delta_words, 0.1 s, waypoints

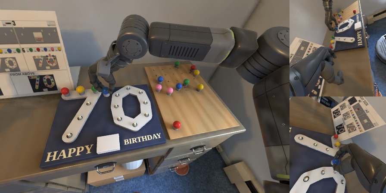R -117 313 300, 1 100 0, -93 1 36, 20, tips 15 29 124, 23 64 125, 6 64 125, -10 43 56, -22 42 51. L -408 257 117, 0 100 0, -74 0 -68, 32, tips 16 -15 108, 16 -79 109, 6 -44 74, -10 -40 66, -21 -39 59. Base. Head -15 33. Camera 410, 6 75 66, 100 -8 0

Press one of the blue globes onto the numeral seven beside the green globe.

R left 66 down 7 near 16 tipaway 0 close 14t501517495i499492498m500491497r500500500l500500500 L right 0 tipaway 0 open 1t500500501i500499500m500500500r500500500l500500500 B500500500 E500500
